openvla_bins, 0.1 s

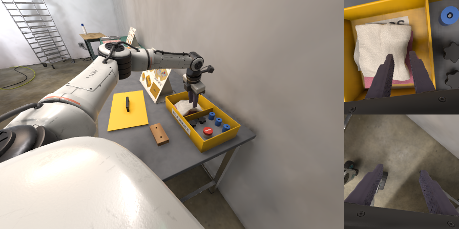R 457 257 228, 0 77 64, 80 38 -46, 70. L 120 -65 727, 12 59 80, 45 69 -57, 30. Base. Head 47 40. Camera 515, 0 -77 -64

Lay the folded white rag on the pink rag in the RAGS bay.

128 128 128 128 128 128 140 128 125 126 128 128 128 59 128 128 128 128 128
